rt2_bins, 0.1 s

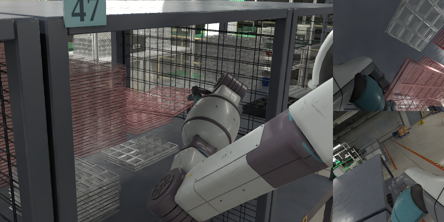R 440 -339 1434, 80 -30 -52, -40 -91 -9, 119, tips 21 -14 152, 30 130 154, 6 130 155. L 764 -252 982, 88 -47 5, -2 6 100, 12, tips 24 -39 153, 28 -73 155, 6 -70 154. Camera -20 819 1363, 61 -73 -30, -76 -65 2

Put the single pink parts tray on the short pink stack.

0 128 128 128 128 128 128 0 128 128 128 128 128 128 128 128 128 145 127 127 128 128 128 255 128 128 128 128 128 128 128 128 128
